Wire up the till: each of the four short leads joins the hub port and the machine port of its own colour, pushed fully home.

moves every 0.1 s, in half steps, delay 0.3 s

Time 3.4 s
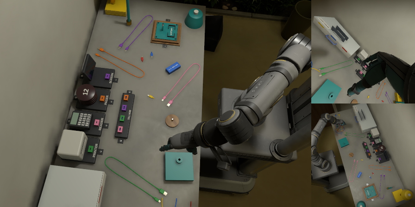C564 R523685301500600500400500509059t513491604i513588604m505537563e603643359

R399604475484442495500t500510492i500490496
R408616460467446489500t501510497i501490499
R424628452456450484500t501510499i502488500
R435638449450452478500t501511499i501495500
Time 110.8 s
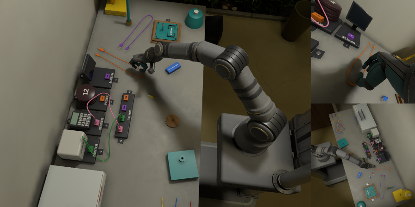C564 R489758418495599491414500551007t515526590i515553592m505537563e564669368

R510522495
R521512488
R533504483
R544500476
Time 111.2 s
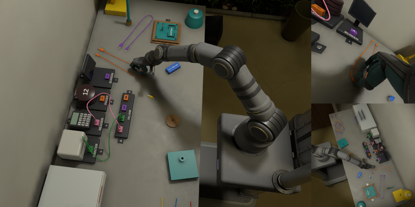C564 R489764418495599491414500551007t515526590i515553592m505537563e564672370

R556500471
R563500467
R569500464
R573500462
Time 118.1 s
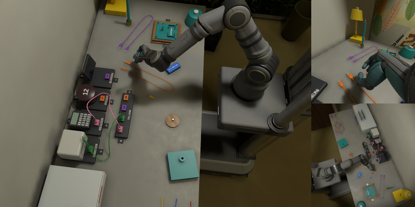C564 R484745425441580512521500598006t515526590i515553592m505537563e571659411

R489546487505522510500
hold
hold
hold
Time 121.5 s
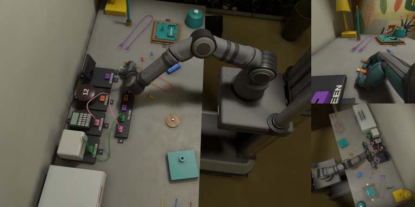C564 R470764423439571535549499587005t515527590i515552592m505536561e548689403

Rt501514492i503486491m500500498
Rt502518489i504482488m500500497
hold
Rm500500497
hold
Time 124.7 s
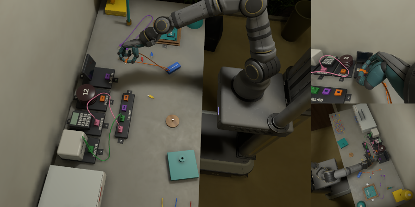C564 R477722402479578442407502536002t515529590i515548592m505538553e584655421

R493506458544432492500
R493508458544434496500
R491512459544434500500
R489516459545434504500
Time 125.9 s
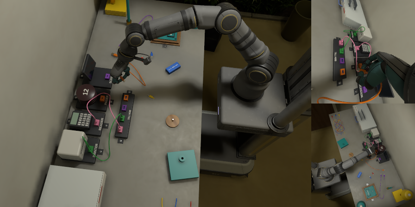C564 R474728385511599512423516439002t515529590i516548592m505538552e564666411

R466542479529434534500t501509496i501490494m500500501
R462544483527434538500t502510495i502489493
R455548488523434540500t502509496i502491494
R451548492520434543500t502511494i503489493
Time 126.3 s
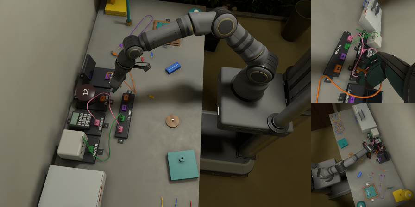C564 R469733381489594531445520419002t515529590i516548592m505538552e561668408

R448550496515438541500t502513493i503487492
R444548501509444539500t501514492i503486491
R440546503506460528500t501516490i503485489
R440542505t502518489i504483488
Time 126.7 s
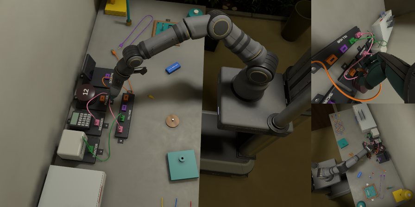C564 R462740379459584534472524407002t516529590i515548592m505538553e558673411

R456530504
hold
Rt501516490i503484489
R498500502500500502500t501512494i503488493m500500499
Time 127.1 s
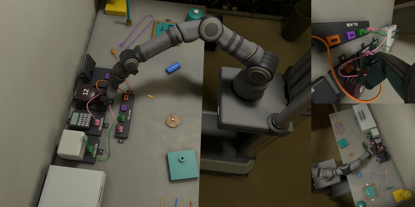C564 R452747379438574525492525404002t516529590i516548592m505538553e553684415

Rt500508496i502492495
R500500502
hold
hold
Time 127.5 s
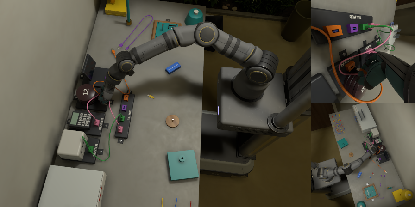C564 R449749379437574524493526404002t516529590i516548592m505538553e551688413

hold
hold
hold
hold
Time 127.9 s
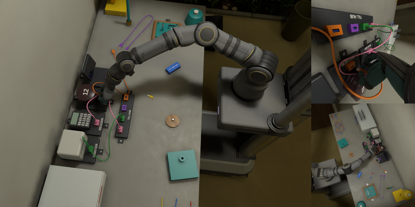C564 R449749379437573524493526404002t515529590i517548592m505538552e551688414

hold
R498506500494500500500
R498512502490502501500
R496518502486502501500
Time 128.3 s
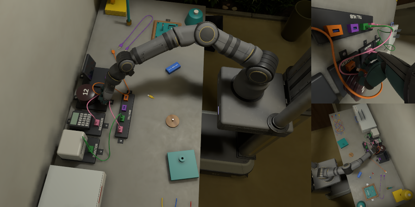C564 R449749379437573524493526404002t515529590i517548592m505538552e551688414

R496520502486504501500
R498514502488502501500
R498508502
hold
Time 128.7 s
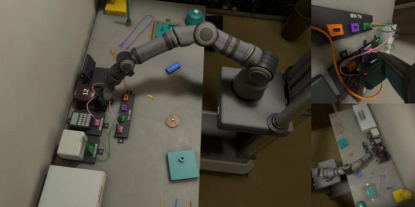C564 R449751379437574522492522403002t515529590i517548592m505538552e551690415

hold
hold
hold
hold
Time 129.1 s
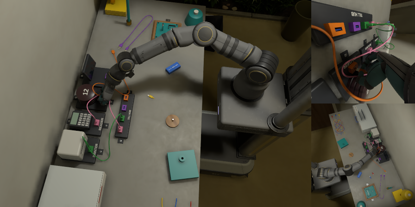C564 R448753379436575519491517402002t515529590i517548592m505538552e551692416

hold
Rt502508496m500500501
hold
hold
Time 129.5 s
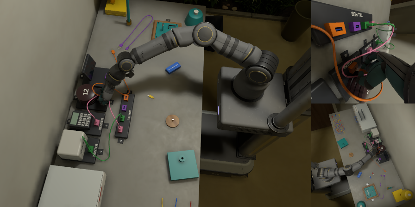C564 R448753379436575519491517402002t515529590i517548592m505538552e551692416

R500500500
R502502498500498502500
R502506498498496504500
R502506498
R500506500
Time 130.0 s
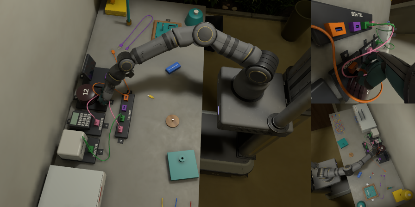C564 R448753379436575519491517402002t516529590i517548592m505538553e551692416

hold
R498502502500500502500
R498502502500500504500
R498502502501500508500
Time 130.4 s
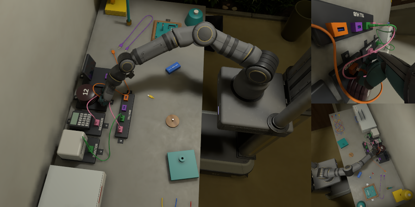C564 R448754378435574517492516402002t516529590i517548592m505538553e551693417

R500502500501498516500
R504502498502496522500t502510495i500490494
R506502498502496522500t502512494i501488493
R506502498498498520500t503514493i502487492
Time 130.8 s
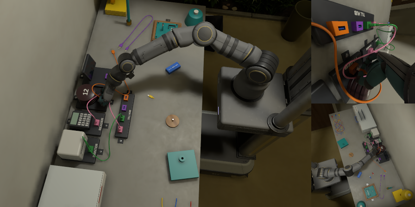C564 R448754378434573517492516402002t516529590i517548591m505538553e551693417

R504504500483500517500t500516491i503485491
R504504504469500517500t501518489i504484489
R507506507455500520500t501519489i504483489
R505504512452500522500i504483488
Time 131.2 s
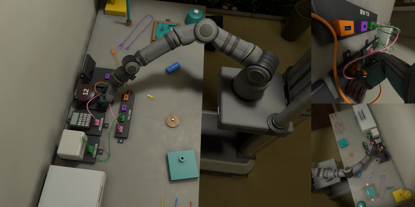C564 R448754378426565516492516402002t517529590i515548591m505538553e553692421

R503504512461500519500
R501502510
hold
hold
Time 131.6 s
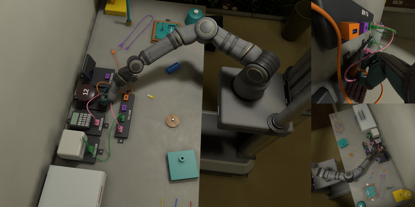C564 R449754378420560505491496400002t514529590i515548592m505538553e557703430

hold
hold
hold
R500496502
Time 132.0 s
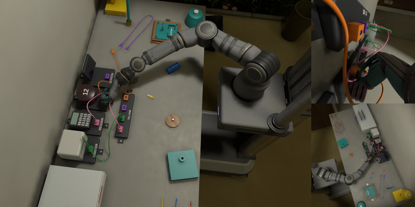C564 R449754379417555499492486401001t514530590i515548592m505538553e559711434

R500490502502500498500
R498490500509498493500
R498492498519496486500t502515492i503485491
R496496496527494482500t501511495i502489494m500500499
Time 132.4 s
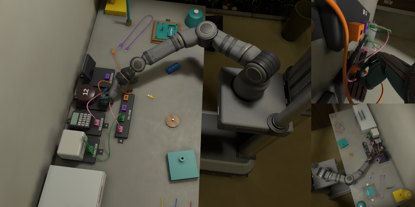C564 R449754379417555499492486401001t515530590i515548592m505538553e560712434

R496498498530494479500t501509495i502491495
R496498498532492479500
R496498498532492479500
R496498498532492477500
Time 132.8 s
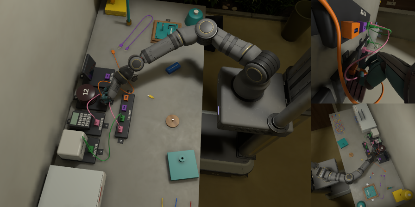C564 R449753379420560502493494400001t515529591i516548592m505538553e558705432

R496498498532494479500
R498496498525496484500
hold
hold
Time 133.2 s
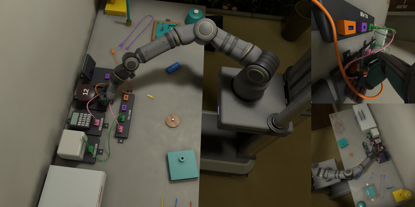C564 R448754379427567509498511401002t514529590i517548592m505538552e554697424

hold
hold
hold
hold
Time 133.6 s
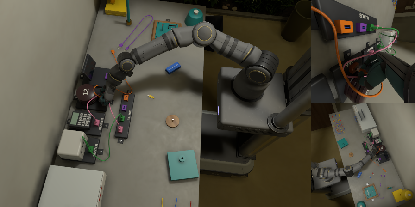C564 R448753379431571515501522402002t514529590i517548592m505538552e551694418

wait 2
R500502502492506499500
R500502502486512497500
R500504502486512497500
hold
R498502502496504500500
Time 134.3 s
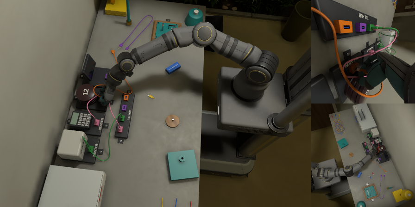C564 R448754379432571515499520402002t514529590i517548592m505538552e551694418

R498502502
R498502502500500504500
R498502500501500508500
R502502500501498516500
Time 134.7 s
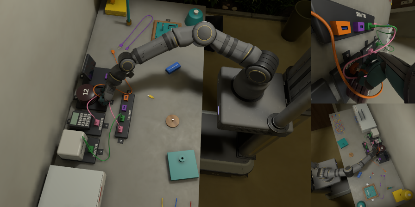C564 R448754379433573515495516401002t514529590i517548592m505538552e552695419

R504500498502498522500
R506500498500498522500t503510495i501490494m500500501
R506502498497498518500t502512494i501488493
R504504500483498515500t502514493i501486491
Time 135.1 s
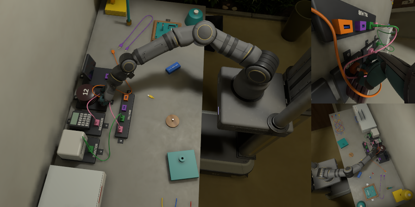C564 R448754379429569515494516401002t514529590i517548592m505538552e552695420

R504504504469500515500t502516491i500485490
R504504506455500518500t503517490i502483488
R505504508451500520500t504519489i504482487
R505502508461500515500
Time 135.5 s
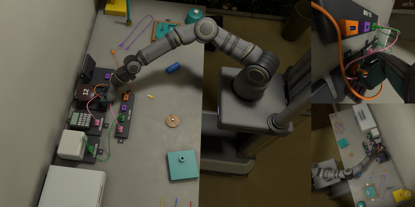C564 R448754379423562512494512401001t513529590i516548592m505538553e554695424

R502502506
R500500504488500505500
hold
hold
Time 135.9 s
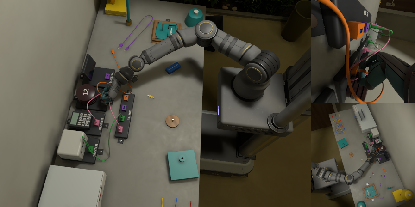C564 R449754379417556499494489401001t513530590i515548593m505538553e558709433

Rt504517490i504483488
Rt503513493i503486491m500500499
Rt503509496i502490494
hold
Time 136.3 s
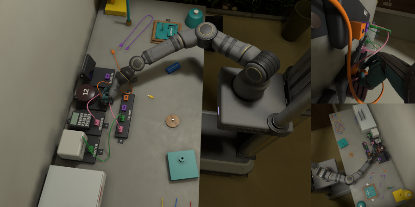C564 R449754379417555497494486401001t513530590i515548593m505538553e560713434

hold
Rt503511495i503488493m500500501
R500498500t503514493i503486491
R500492500t503516491i503484489
R500488498506500496500t504517490i504483488
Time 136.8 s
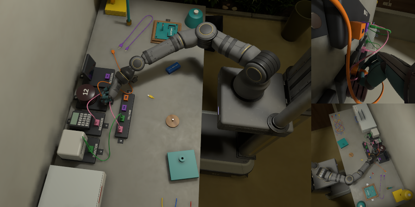C564 R449754379417555497494485401001t513529590i515548593m505538552e560713434

R498490498517500489500t503513493i503486491m500500499
R498494496526498480500t502509496i501490494
R496498496534498475500
R496498496536500473500
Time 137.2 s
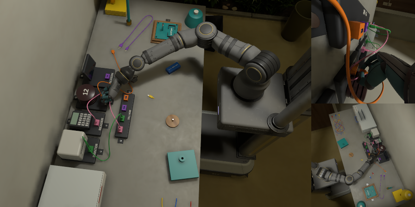C564 R449754379417556497494486401001t513530590i516548593m505538553e560713434

R496496498538500471500m500500501
R496494498530502475500
R496494500521502484500t502510495i502490494
hold
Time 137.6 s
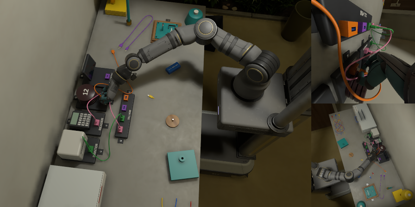C564 R449754379424564506494502400001t514529591i515548592m505538552e555701428

R500498502i502491494
hold
hold
hold
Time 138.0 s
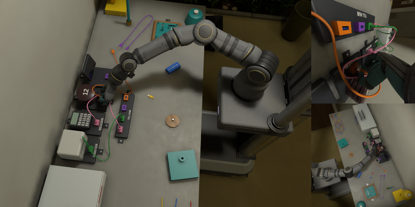C564 R448753379431571515494516401001t514529591i515548592m505538553e552694420

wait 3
R502502500503502508500
R502504498505504514500
R502506498505506514500
R500504498
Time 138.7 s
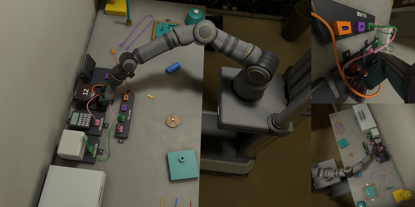C564 R448753379431571516494516402001t514529590i515548592m505538553e552694420

R498502500
R498502500
R498502500500498504500
R498502500501498508500
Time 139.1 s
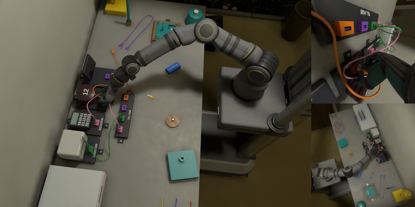C564 R448754379427566519491518402001t514529590i515548592m505538553e553692420

R500502500501498514500
R504500498501498518500
R504500498501498516500
R504502498497500512500t502511495i502489494
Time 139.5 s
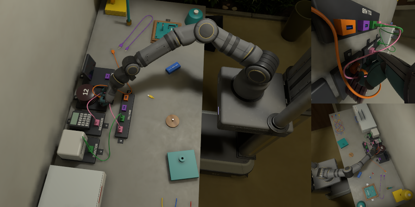C564 R448754379426564519491518402001t514529590i515548592m505538553e553692420

R504502500483500507500t503513493i503487492
R506504503466502507500t503515492i502485491
R507506507454500508500t504517490i502484489
R507504509449500510500t504519489i503483487
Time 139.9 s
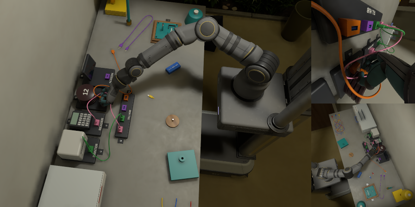C564 R448754378420558519490517402001t513529590i517548592m505538553e554691422

R505502508461500509500t505520488i504482486
hold
hold
R500500502
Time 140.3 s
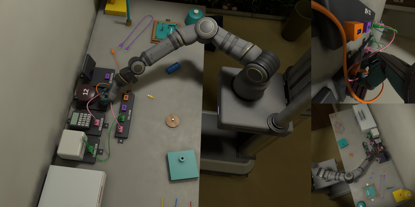C564 R449754379418557506489495401001t512529590i516548593m505538553e557702431

hold
hold
hold
R500504502492500499500t506521487i505480485
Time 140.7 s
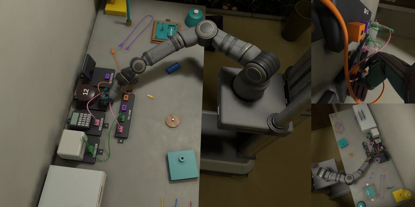C564 R449754379417556502489488401001t512529590i515548592m505538553e559710434

R500508502488500499500t505520488i504481486
R500512502488498499500t506522486i505480484
R500514502492498499500t506523484i505478482
R500518502
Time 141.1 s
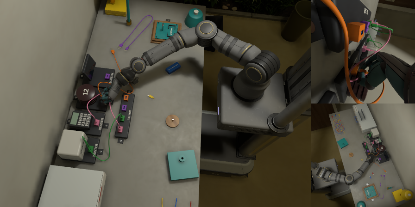C564 R449754379417556502489486402001t512530590i515548593m505538553e559711434

R500520500i506478481
R500522500
R500522500
R498522500
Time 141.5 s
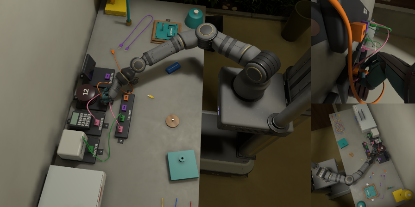C564 R449755380417556499489482402000t511530590i515548593m505538553e560715434

hold
hold
hold
hold
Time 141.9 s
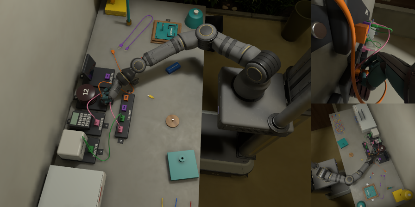C564 R449756380417556499489482402000t509531589i515548592m505538553e560716434

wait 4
R498512500t509520488i505479484
R498508500t507511495i503488492m500499504
Rt506500500i500499498m500498508
R498506498502500498500t505496501i500504499m500499506
R498496498506500496500t505496501m500500503
R498486498513500491500t505496502i500503500m500500502
R498478498517498489500t505496502m500500502
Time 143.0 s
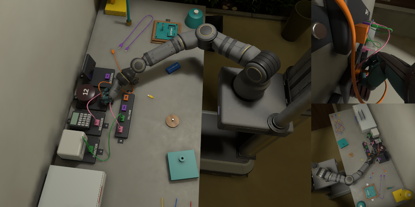C564 R449756380417556499489482402000t510531589i515549592m505537556e560716434

R498470498521498488500i499500500
R498466500521500486500t500499500i500499500m500500502
R498466500519500488500t498501499
R498474500515500491500
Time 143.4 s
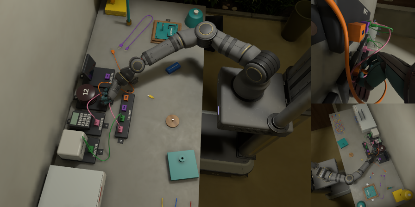C564 R449755379419559501489487401006t516526591i515553592m505536560e559710433

hold
hold
hold
hold
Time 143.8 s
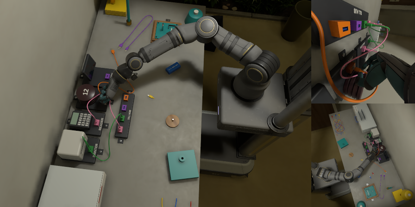C564 R449751379423564507489498401006t515526590i515552592m505536562e556699429

hold
Rt500504500i500495500
hold
Ri501495500
Rt500503500i501495500
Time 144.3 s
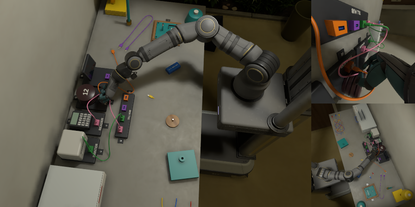C564 R449750379424564508489500401005t515526590i515552592m505536562e556698428

Rt500503500i501495500
Rt500503500i500495499
Rt500503498i500496497
Rt501510494i502489493m500500498
